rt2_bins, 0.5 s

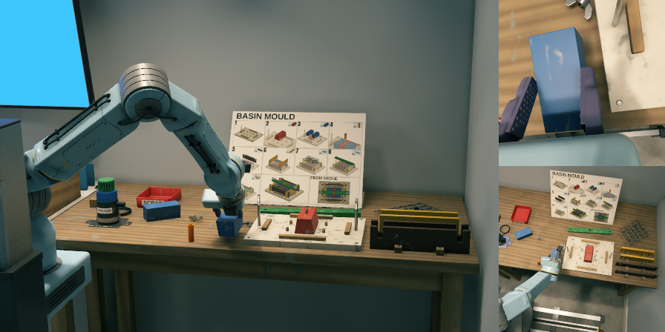R 382 -436 71, 67 0 -74, 0 -100 0, 47. Base. Camera -1352 -849 631, 95 21 -24, 21 -98 -2

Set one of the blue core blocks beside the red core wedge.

0 130 120 202 128 128 128 122 128 128 128
